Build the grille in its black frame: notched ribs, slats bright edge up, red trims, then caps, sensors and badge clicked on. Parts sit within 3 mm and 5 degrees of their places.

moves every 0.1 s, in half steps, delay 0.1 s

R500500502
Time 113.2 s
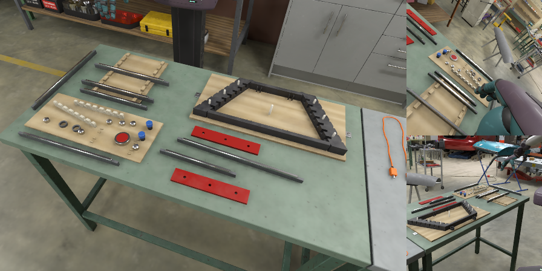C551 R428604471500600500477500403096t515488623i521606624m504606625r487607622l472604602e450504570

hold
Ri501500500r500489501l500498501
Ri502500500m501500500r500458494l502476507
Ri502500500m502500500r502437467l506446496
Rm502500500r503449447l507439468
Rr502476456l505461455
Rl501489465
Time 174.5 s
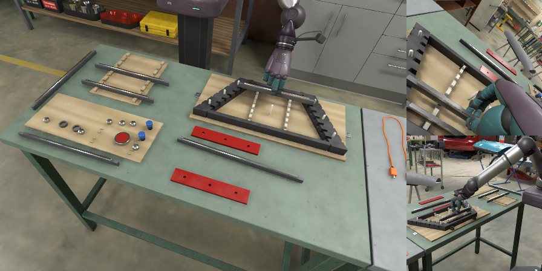C551 R565650426501600497467497406002t514539624i523555626m506556625r490542556l480537557e547543519

R498514502
R498514502
R498512502
R498512502
R498512502
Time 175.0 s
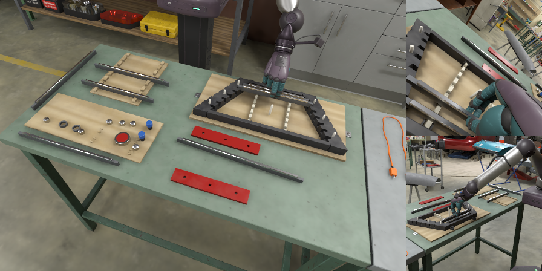C551 R565653426501600497467497406002t514539624i523555625m506556625r490542556l480537557e548545519

R498510502
hold
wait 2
Rt503523490i498487494m500489494l500499501
Rt501510497i499494498m500495498
Rt500499500i500501500m500501500l500501500
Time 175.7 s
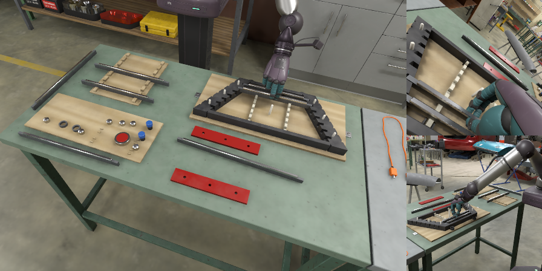C551 R564655426501600497467497406002t514538624i523556625m507556625r490542556l480537558e548546518

Rt500497500i500503500m499503500l500501499
Rt500496500i500505500m499505500
Rt500494500i500506500m500506500r500499504l500501501
Rm500504500
Rt501495500i500502500r500497504
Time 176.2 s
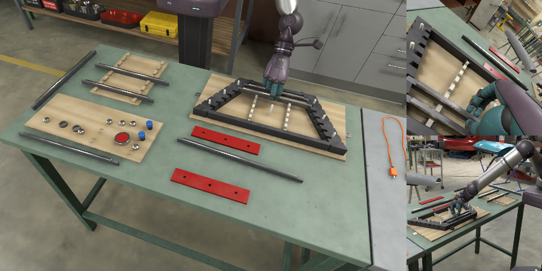C551 R564655426501600497467497406013t514534624i523562626m506562625r490541558l479538558e548546518

R500498504t501495501i501500500r500499505l500501501
R500478504t501495501
R496452504t501494501r500501503
R470430505r500500502
R434422507t500498500
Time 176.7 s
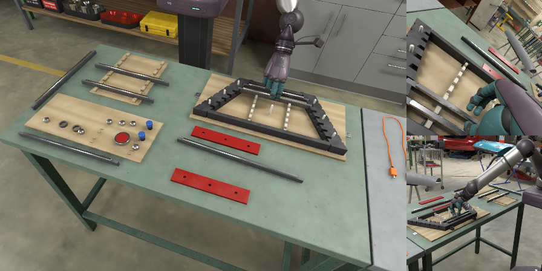C551 R564650426501600497467497406019t516529624i524563626m506563625r491540564l479539559e546541520

R398436507t499502500r499500502
R372456510
R360478511
R354490511t500501500
R352496510502500500500t500501500
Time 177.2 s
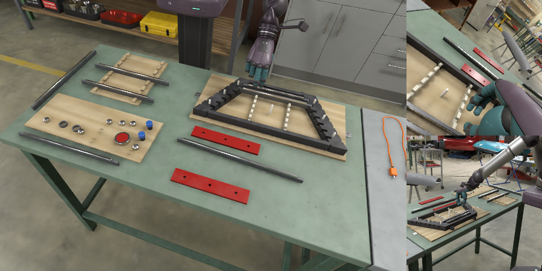C551 R542640427501600497467497406018t515530624i524563626m506563625r490540566l479539559e536529520

R352498512
R352500512
R352500512
R352500512
R354498511
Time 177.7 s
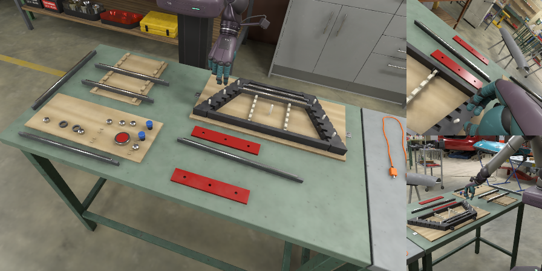C551 R512640429501600498467498405017t515531624i524563626m506563625r490540566l479539559e524522514

R354498511
R352500512
R352500512502500500500
R353500514e397482461
R355498513
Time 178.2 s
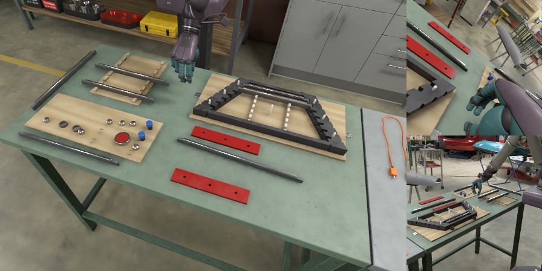C551 R482641430501600498467499405017t515531624i524563626m506563625r490540566l479539559e505518505

R355498513
R354498511
R352498512500500502500
R352500512
R352502512e371504496
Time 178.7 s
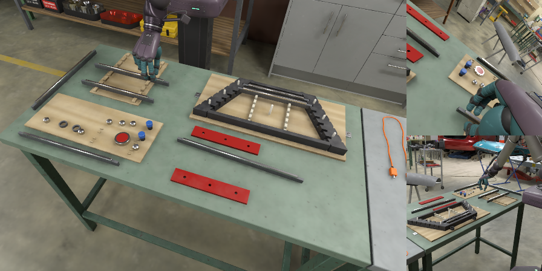C551 R452641432501600499467499405017t515531624i524563626m506563625r490540566l479539559e481516500

R356512511500500500500e379514493
R365522512e392524487
R392534509e423534474
R426542508500500500500e456538464
R460536504
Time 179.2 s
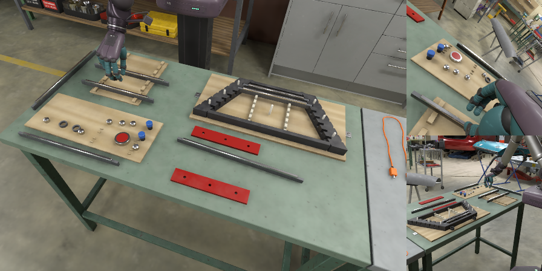C551 R425645433501600499468500405017t515531624i524563626m506563625r490540566l479539559e461521496

hold
hold
hold
hold
hold
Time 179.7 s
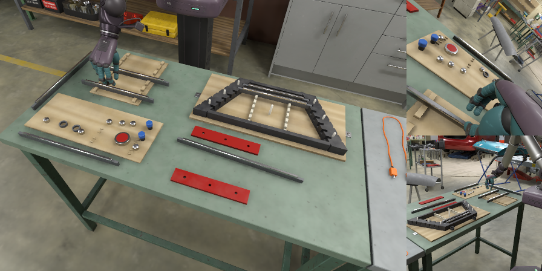C551 R422649433500600500468500405017t515531624i524563626m506563625r490540566l479539559e461523494

hold
hold
R502500504
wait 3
R500514502
R500528502
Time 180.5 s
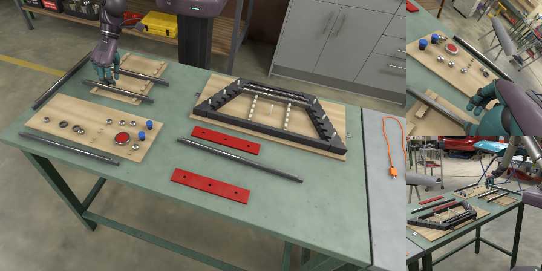C551 R422649433500600500468500405017t515531624i524563626m506563625r490540566l479539559e461523493

R500542502
R500548502
R500544504
R500534502500500502500
R498520502
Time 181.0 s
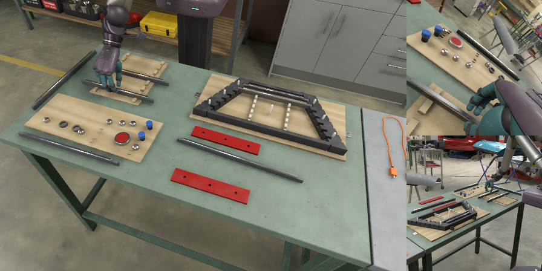C551 R422658433500600500468500405017t515531624i524563626m506563625r490540566l479539559e463530486

hold
hold
hold
Rt500505500i500494500m501495500
R500500504500500498500
Rt500505500i500494500m500495500
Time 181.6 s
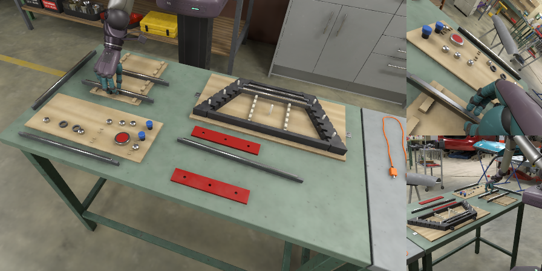C551 R422659433500600500468500405012t515533625i524560626m506561625r490540566l479539559e463531485

Rt500505500i500493500m500495500
Rt500505500i500496500m500495500
Rt500501500i499497499m500499500
Rt501511496i498492497m499496498r500501499l500500499
R500498502t502522491i497488495m499491495r500500497l500500498
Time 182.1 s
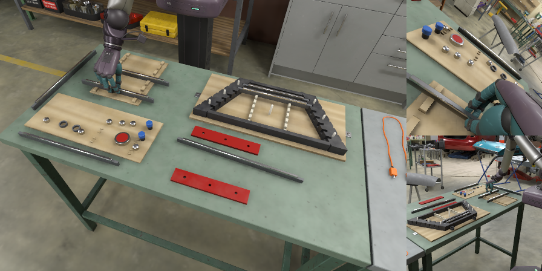C551 R422659433500600500468500405005t515536625i524556626m507556626r490540566l479539559e463531485

R498490502t503529486i496484493m499487493l501500497
R498478502t503527487r500500497
R498460502t503527488i496483493m499487493r500500497l501501497
R500448502r500500497
R500446502t504527488m499486493r500500497l500500498
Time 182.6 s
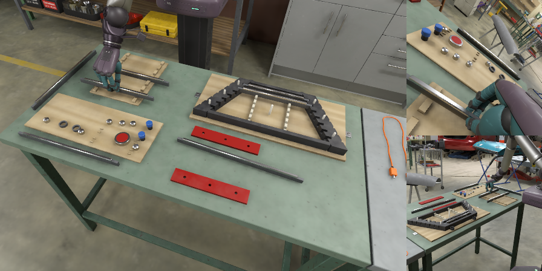C551 R422656433500600500468500405002t515538624i525554626m507556625r490540562l479539555e461527489

R500452502r500501497l500500498e494466539
R498466502
Ri494486494r500501497l500501498
hold
hold
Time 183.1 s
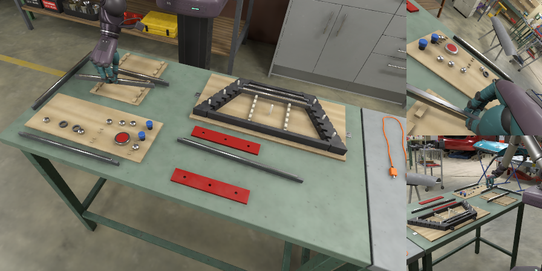C551 R422648434500600500468500405002t515538624i524554626m508556626r490541558l478540552e461522495

R500498502t505528487m497486492r500501499l500501499
hold
Ri497484493l501499504
Rl501499504
hold
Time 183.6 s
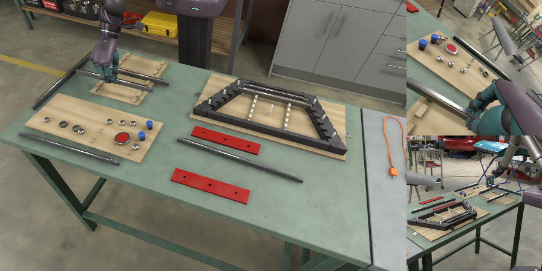C551 R422648433500600500468500405002t514538624i523555626m506556625r490542557l479540553e461522495

Rl502499502
hold
Rl502498502
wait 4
R504476502496500500500
R514454503494500499500
R546436499492500499500
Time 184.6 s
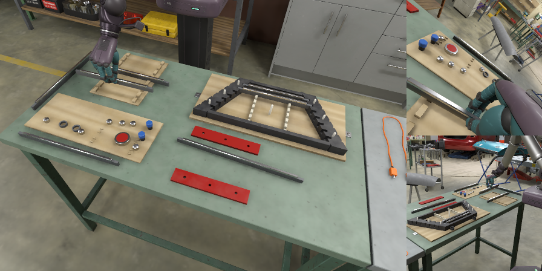C551 R422646433500600499468499405002t514538624i523555626m506556625r490542557l480538557e461520497

R578436496492502499500
R612452490492502499500
R631470488
R641486487
R644494489
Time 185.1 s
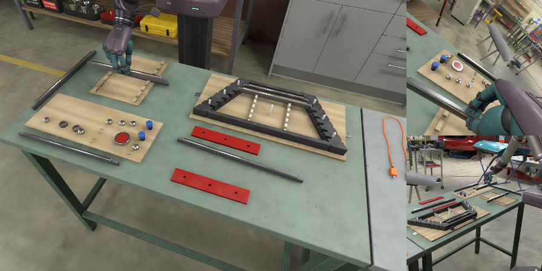C551 R441636431501600494467495406002t514538624i523555626m506556625r490542557l480538557e477514503

R644496489
R642498489
R643498487500502500500
R643498487
R643498487
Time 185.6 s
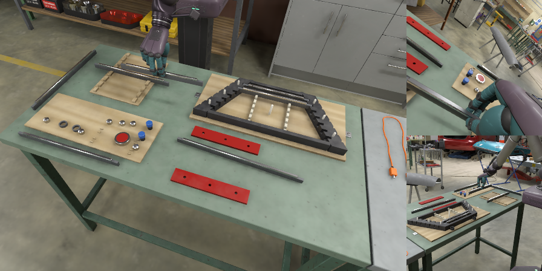C551 R471636429501600494466495406002t514538624i523555626m506556625r490542557l480538557e502516507

R643498487
R644498489
R644498489
R644498489500502500500
R643498487e574532532
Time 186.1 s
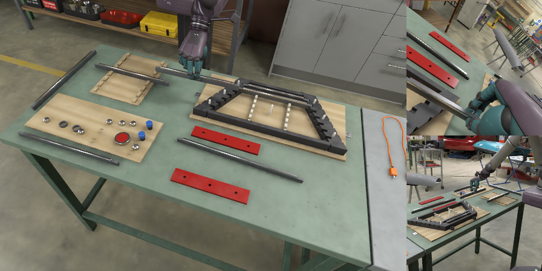C551 R500636426501600494466495406002t514538624i523555626m506556625r490542557l480538557e522521514

R643498487
R641498487
R641498487
R643498487500502498500
R644502489
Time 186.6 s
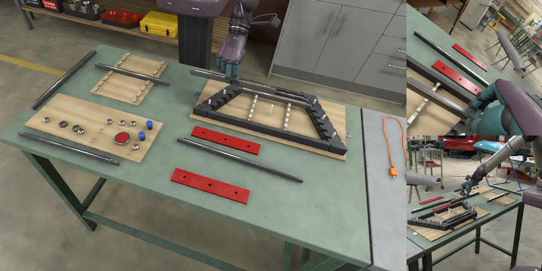C551 R530636423501600494465495407002t514538624i523555626m506556625r490542557l480538557e534528519

R642506489
R634520490
R622534489
R588546493
R554550496
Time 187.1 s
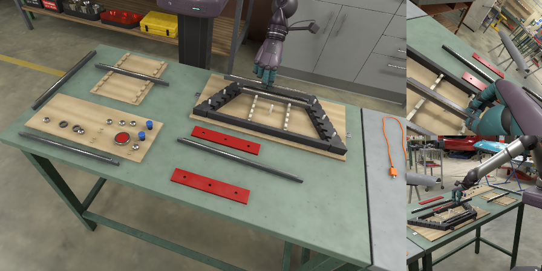C551 R558640420501600494464495407002t514538624i523555626m506556625r490542557l480538557e545540519

R522536500
hold
hold
hold
hold
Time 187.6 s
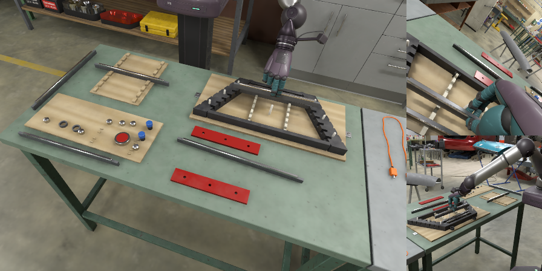C551 R563646420502600494464495407002t514538624i523555626m506556625r490542557l480538557e547544518

hold
hold
hold
R496496502
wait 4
R500502502
R500508502
R500512502
R498514502
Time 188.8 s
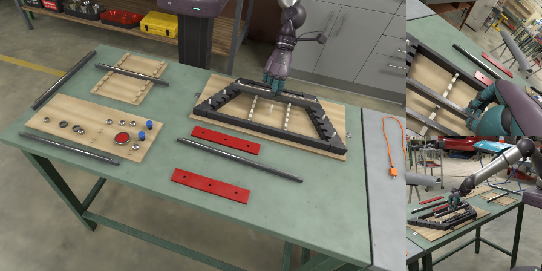C551 R562647420502600494464495407002t514538624i523555626m506556625r490542557l480538557e547544518

R498514502
R498514504
R498512504
R498512502
R498512502
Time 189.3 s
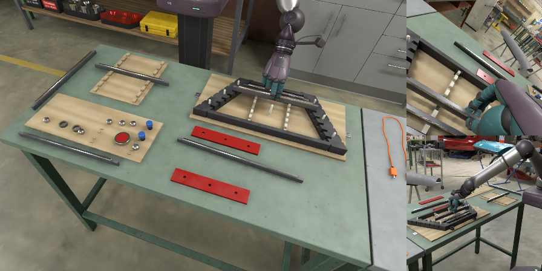C551 R562650420502600494464495407002t514538624i523555626m506556625r490542557l480538557e548546518

R498512502
R500514502
R500514502
R498514502
R498512502
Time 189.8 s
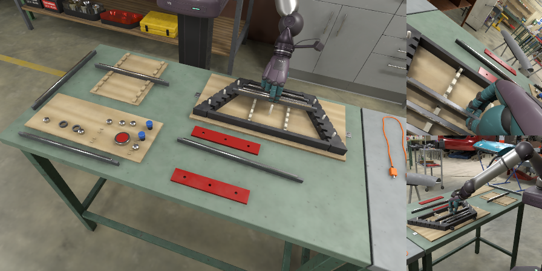C551 R563653420502600494464495407002t514538624i523555626m506556625r490542557l480538557e549549517

R498512502
hold
hold
hold
hold
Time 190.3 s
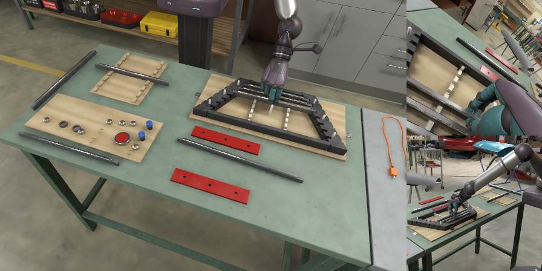C551 R562655420502600494464495407002t514538624i523555626m506556625r490542557l480538557e550550517

Rt503516494i498491496m499492496l500499501
Rt500502500i500499500m500499500l500500501
Rt500498500i500502500m500502500l500501500
Rt500496500i500504500m500504500l500501499
Rt500494499i499509499m500507499r500499502l500501500
Rt501493500i500508499m500507500r500497503l500500501
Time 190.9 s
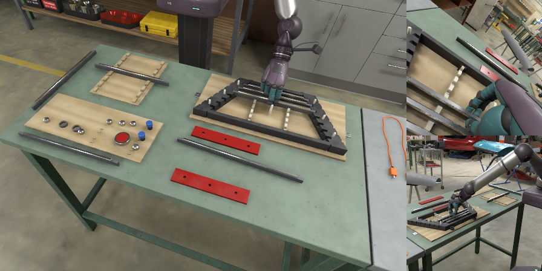C551 R562655420502600494464495407009t514535624i523559626m506560625r490542557l479538557e550550517

Rt501492500i500504499m500503500r500499506
Rt501492501r500500504l500500501
R500488504t500491501i500499500r500500503l500501501
R501464506t500491502r500500502
R485440510t500491502r500500502l500501501
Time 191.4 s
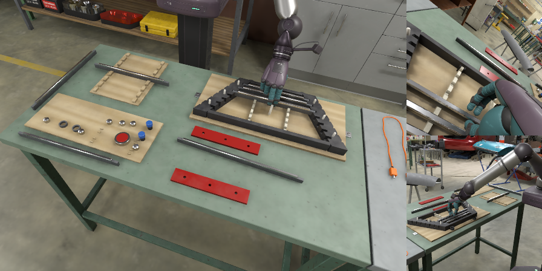C551 R562653420502600494464495407018t515531623i523563625m506563625r490540563l479539559e549549517

R454422519r500500502
R416424527500500502500t500501500r500500502
R387444534t500505500i501499500
R369468540502500502500t500506500r500500501
R362484543
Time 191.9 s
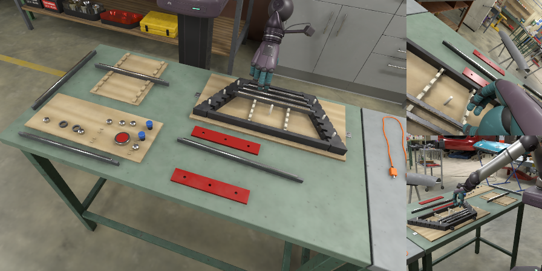C551 R546641425501600494464495407019t515529625i524563625m506563625r490540565l479539559e542534522

R360492545502498500500
R358496545502498500500
R358498545
R358500545502498502500
R358500545
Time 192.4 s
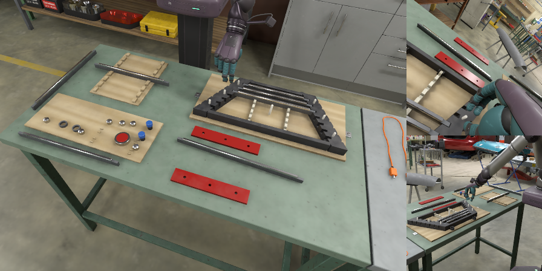C551 R517640433501600495465496406017t516531625i524562625m506563625r490540566l479539559e532525522

R358498545502500502500
R360498545502500500500
R360498545502500500500
R358498545502498500500
R358500545502498502500e420474464
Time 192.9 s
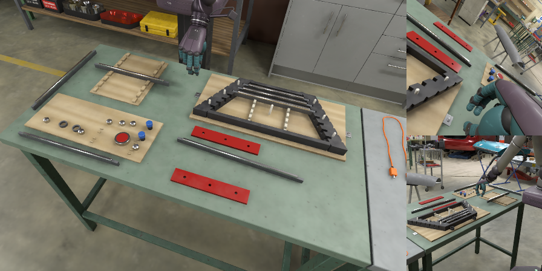C551 R488640441501600497466497406017t516531625i524562625m506563625r490540566l479539559e518518516

R358500545502498502500e416478465
R360498545e414482465
R360498545502500500500e408484466
R360500547502500500500e406490466
R362508545502498500500e409500459
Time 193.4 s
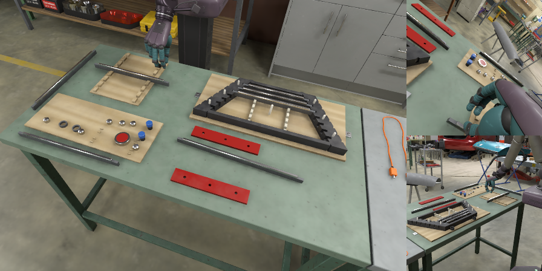C551 R459640450500600498467498406017t516531625i524562625m506563625r490540566l479539559e499514508

R368518544e418514448
R385530538
R417540529502500500500
R448540518
R475528511
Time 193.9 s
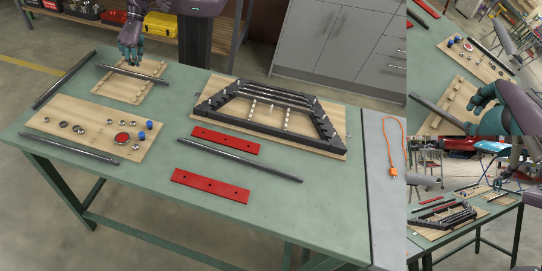C551 R438646456500600500468500405017t516531625i524562625m506563625r490540566l479539559e486519496

hold
hold
hold
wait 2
R498514500
R498530500
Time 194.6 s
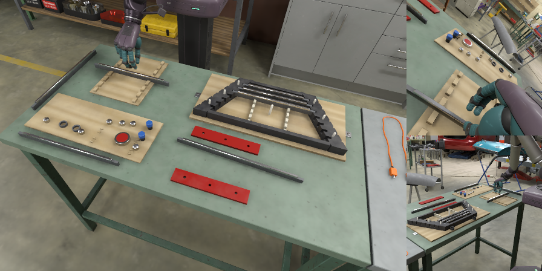C551 R436648456500600500467500405017t516531625i524562625m506563625r490540566l479539559e486521493

R498546500
R500552500
R500548502
R498538502e508544461
R498522502
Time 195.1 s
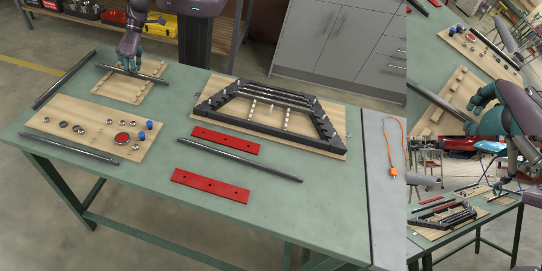C551 R436657456500600500468500405017t516531625i524562625m506563625r490540566l479539559e486531484

hold
hold
hold
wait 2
Rt499506500i500495500m500495500
R500500502500498500500
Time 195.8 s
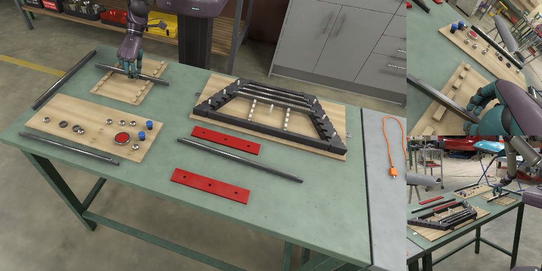C551 R436659456500600500467500405015t515532625i524561625m506562625r490540566l479539559e487533482

Rt500506500i499495500m500495500
Rt500506500i499495500m500495500
Rt500501499i500495500m500495500
Rt500503499i500499500m500499500
Rt501514495i499495497m500496497r500500499l500500499
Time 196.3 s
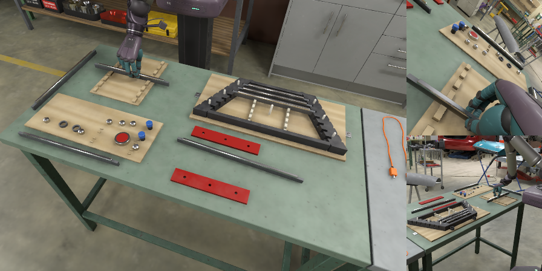C551 R436659456500600500468500405005t515536625i524556626m506556626r490540566l479539559e487533482

Rt503525490i498491495m500492495r500500497l500500497
R498490502t504530486i497486494m499488493l501500497
R498478502t504528487m499487493r500500497
R498460502r500500497l501501498
R498448504l501500498
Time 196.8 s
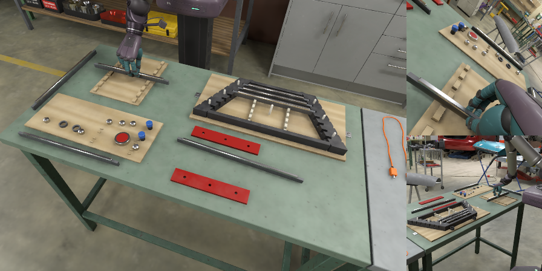C551 R436657456500600500468500405002t515539624i524556625m506557625r491540562l479540556e487530485

R500446502r500500497l500500498
R500452502r500500497l500500498
R498468502
R498482502r499501498l500501498
hold
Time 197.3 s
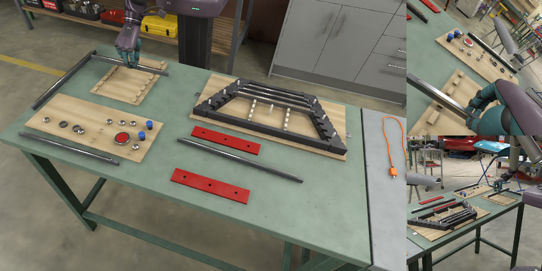C551 R436648456500600500468500405002t515539624i524556625m506557625r491540558l479540553e486521493

hold
Rr500501499l500501499
hold
Rt504527488r500501499l501499503
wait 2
Rl501499503
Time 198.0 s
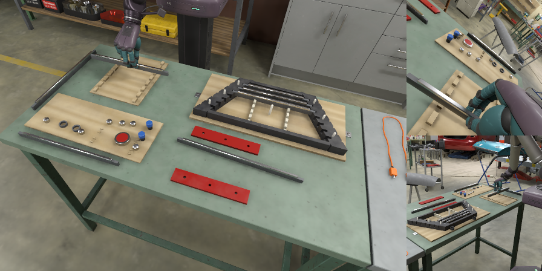C551 R436648456500600500468500405002t515539624i524556625m506557625r490542557l479539556e486521494

hold
Rl502498502
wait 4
R504476502498500502500
R512454499496500502500
R541438490494500505500e532452571
R572438478492500503500e551454581
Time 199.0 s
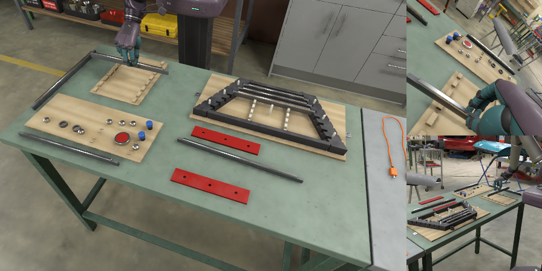C551 R437644456499600499468499405002t515539624i524556625m506557625r490542557l480538557e487516500

R603452467494500503500e566466573
R621468461e575482560
R628484458e581496546
R632492456e586506535
R632498456e586514531
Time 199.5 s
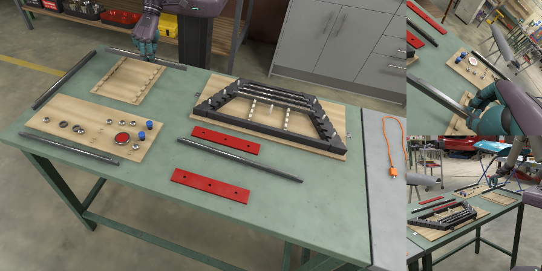C551 R459636448498600496468495405002t515539624i524556625m506557625r490542557l480538557e503513512

R632498456e584518529
R632500458e581522528
R634498456e575524528
R632498456498502500500
R632498456
